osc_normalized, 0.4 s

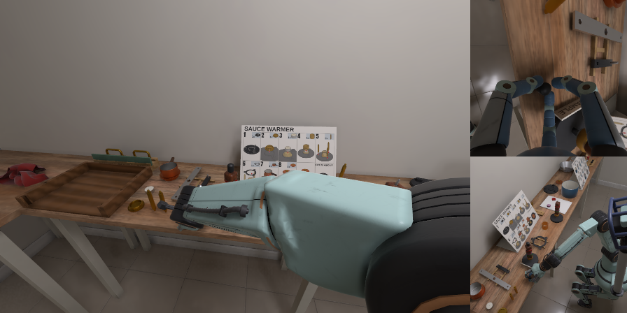R 492 359 26, 58 23 -78, 69 -66 32, 19, tips 0 -19 146, 12 7 144, -16 11 146. Base. Camera 100 210 478, 88 0 -47, 0 -100 0

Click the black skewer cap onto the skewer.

[-0.006, 0.000, 0.000, 0.000, 0.000, 0.000, 0.95, 0.000, 0.000, 0.000, 0.000, 0.000, 0.000, 0.002, -0.008, -0.003, 0.000, 0.000, 0.000]
